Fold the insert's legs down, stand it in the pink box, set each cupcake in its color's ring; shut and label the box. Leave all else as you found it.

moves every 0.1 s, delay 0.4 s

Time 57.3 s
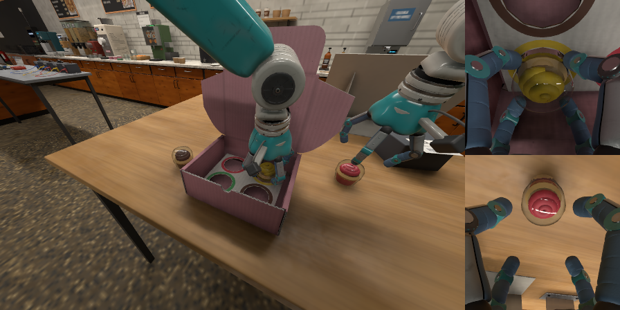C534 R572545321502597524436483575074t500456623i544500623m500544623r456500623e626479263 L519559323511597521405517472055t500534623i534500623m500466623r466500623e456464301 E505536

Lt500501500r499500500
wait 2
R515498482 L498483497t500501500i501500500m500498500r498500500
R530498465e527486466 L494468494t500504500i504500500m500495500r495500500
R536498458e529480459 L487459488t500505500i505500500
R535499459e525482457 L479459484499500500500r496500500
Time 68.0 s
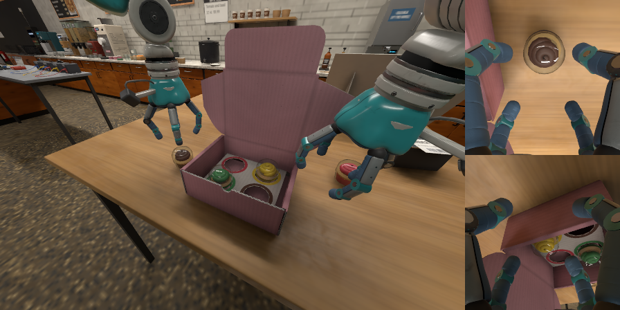C534 R542540300486597520403482517073t500457623i543500623m500543623r457500623e617480273 L464542339500600500406500467073t500543623i543500623m500457623r457500623e413451303 E505536

R534504529500518500500
R522502539500518500500
R510500542500517500500
R503499527500511500500
hold
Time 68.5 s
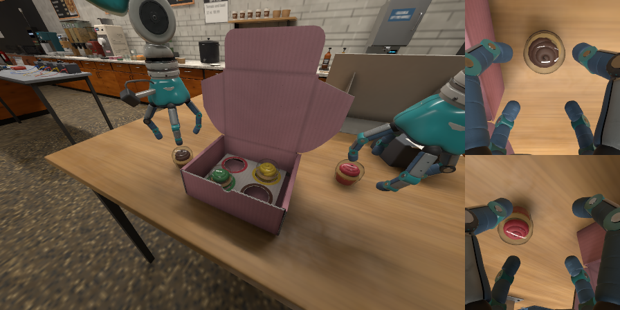C534 R568544306493597523413483546073t500457623i543500623m500543623r457500623e632476257 L464542339500600500406500467073t500543623i543500623m500457623r457500623e413451303 E505536

hold
hold
hold
hold
L500517500
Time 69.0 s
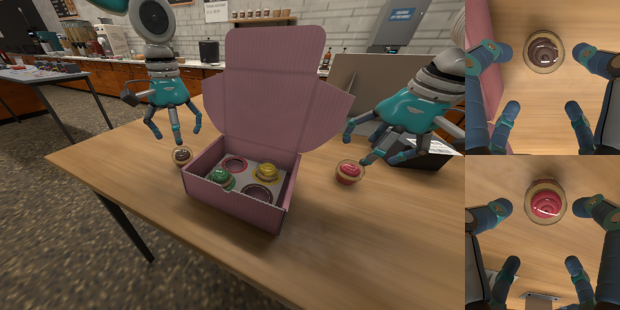C534 R573544320498597524424483563073t500457623i543500623m500543623r457500623e628478261 L464542339500600500406500467073t500543623i543500623m500457623r457500623e413451303 E505536

L499535501t500499500i498500500m500502500r502500500
L499537501i499500500m500501500r501500500
L500529500
L500516498
L500504498
